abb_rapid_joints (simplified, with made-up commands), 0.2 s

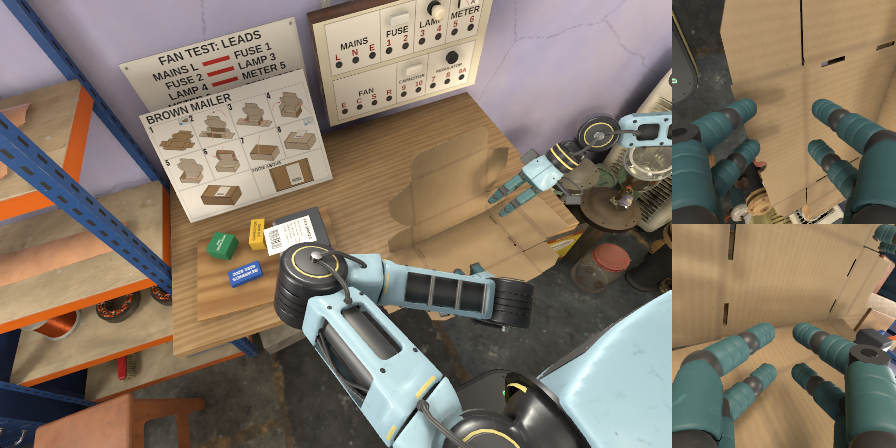R joints 87 69 -104 114 -67 43 104, 446 -156 871, 13 64 -76, -29 76 58, 12, tips 19 -14 131, 19 14 131, -19 14 131, -19 -14 131. L joints 88 22 -117 136 -141 77 118, 315 7 817, 42 -18 -89, 89 -10 44, 40, tips 19 28 131, 19 -28 131, -19 -28 131, -19 28 131. Torso joints 651. Base. Camera 110 311 1559, 56 -13 -82, -40 -91 -12
T_ROB_R: MoveAbsJ [86.7,69.5,-104.4,113.7,-67.4,43.4,104.2], v10, fine, tool0;
T_ROB_R: g_MoveTo 12.3;
T_ROB_R: Set_thumb [18.7,-14.2,131.2];
T_ROB_R: Set_index [18.6,14.3,131.3];
T_ROB_R: Set_middle [-18.6,13.9,131.0];
T_ROB_R: Set_ring [-18.6,-14.1,130.8];
T_ROB_L: MoveAbsJ [87.6,21.6,-117.3,135.9,-140.6,76.6,117.8], v10, fine, tool0;
T_ROB_L: g_MoveTo 40.3;
T_ROB_L: Set_thumb [18.8,28.3,131.1];
T_ROB_L: Set_index [18.6,-28.2,131.2];
T_ROB_L: Set_middle [-18.6,-27.8,131.3];
T_ROB_L: Set_ring [-18.6,28.2,131.3];
Set_torso [650.8];
Set_base [0.0,0.0,0.0];

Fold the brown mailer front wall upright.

T_ROB_R: MoveAbsJ [89.7,62.0,-107.3,113.6,-75.8,43.6,127.3], v150, fine, tool0;
T_ROB_R: g_MoveTo 12.2;
T_ROB_R: Set_thumb [18.7,-13.8,130.7];
T_ROB_R: Set_index [18.6,14.2,131.3];
T_ROB_R: Set_middle [-18.6,14.4,130.8];
T_ROB_R: Set_ring [-18.6,-14.4,130.9];
T_ROB_L: MoveAbsJ [87.5,21.7,-117.5,135.8,-141.0,76.2,117.8], v10, fine, tool0;
T_ROB_L: g_MoveTo 39.5;
T_ROB_L: Set_index [18.6,-28.8,131.4];
T_ROB_L: Set_middle [-18.6,-28.3,131.4];
T_ROB_L: Set_ring [-18.6,27.7,131.2];
Set_base [0.1,0.0,0.0];
